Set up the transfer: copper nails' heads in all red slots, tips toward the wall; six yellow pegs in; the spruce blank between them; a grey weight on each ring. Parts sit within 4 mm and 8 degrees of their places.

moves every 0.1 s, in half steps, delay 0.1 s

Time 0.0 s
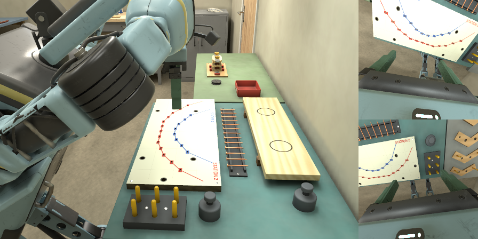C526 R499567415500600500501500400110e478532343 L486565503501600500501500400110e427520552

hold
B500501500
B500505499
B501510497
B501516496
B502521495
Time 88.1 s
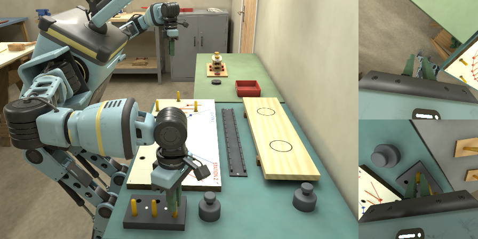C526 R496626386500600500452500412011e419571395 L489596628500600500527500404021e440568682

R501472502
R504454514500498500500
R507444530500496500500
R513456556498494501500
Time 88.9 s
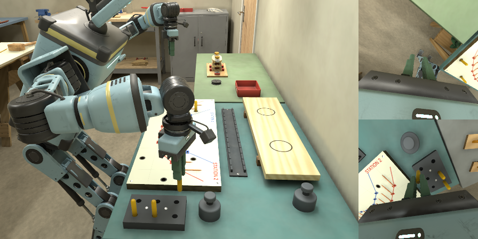C526 R500614405500600500460499408011e425567396 L489596628500600500527500404021e440568682

R520500590502484499500e532484511
R520500590502484499500
R520500588500484500500
R520502590500486500500
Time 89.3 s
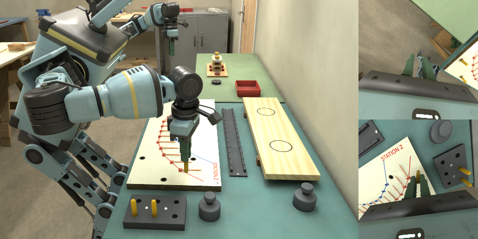C526 R505614424500600500471500404011e434564399 L489596628500600500527500404021e440568682

R520504588502488499500
R518506580502490499500
R515512568501492502500
R511516546
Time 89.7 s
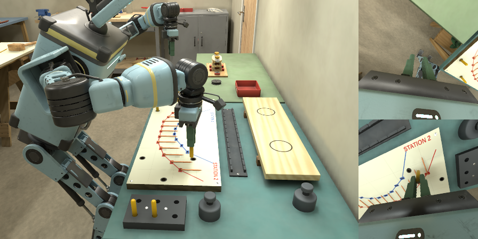C526 R509615443500600500479500402011e444562404 L489596628500600500527500404021e440568682

R507520525
R502516508
R501510502e497494499
R500504500e497494499
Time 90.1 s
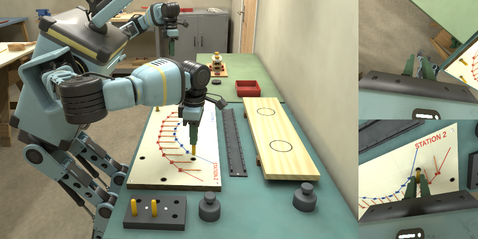C526 R510619448499600500480500402011e446563405 L489596628500600500527500404021e440568682

hold
hold
hold
R497510499
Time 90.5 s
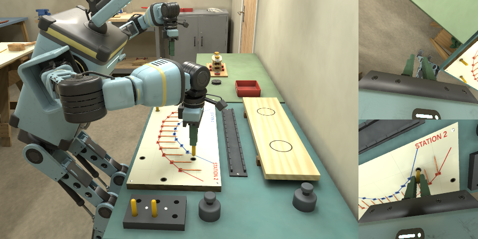C526 R510619448500600500480500402011e446562405 L489596628500600500527500404021e440568682

R497518499
R497522499
R500522500
R500522500
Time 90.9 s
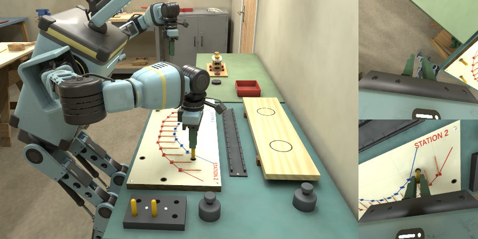C526 R510623448500600500480500402011e446564405 L489596628500600500527500404021e440568682

R500522500
R500516500
R500508500499500498520
hold
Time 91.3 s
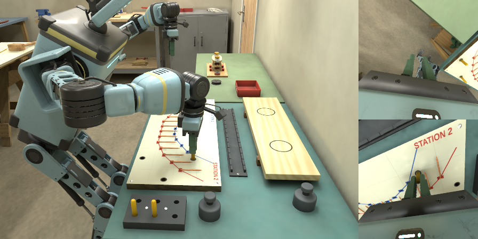C526 R510627448500600500480500402012e446565405 L489596628500600500527500404021e440568682

hold
hold
R500498500
R500486500
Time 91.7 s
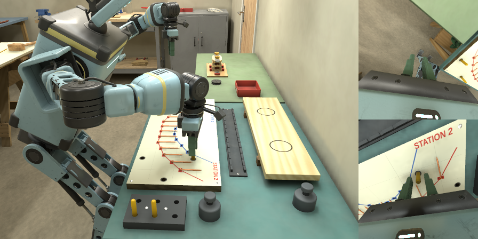C526 R510627448500600500480500402031e446565405 L489596628500600500527500404021e440568682

R499470498
R495454485500502500500
R487446468500504500500
R476458445500508500500
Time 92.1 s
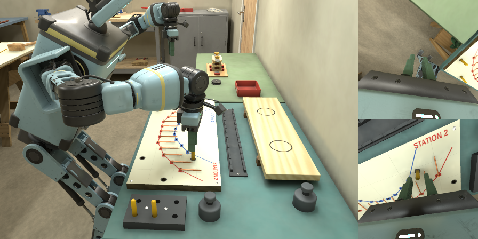C526 R509619445500600500479500402031e443563404 L489596628500600500527500404021e440568682

R467476425500512500500
R463490413500516500500e436510473
R463498411501516502500e435510475
R463500413500516500500
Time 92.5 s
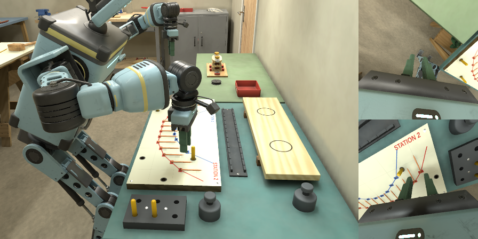C526 R502615429500600500470500405031e429565398 L489596628500600500527500404021e440568682

R463500413500518500500
R463500413500518500500
R463500413498516501500
R463500413498516501500
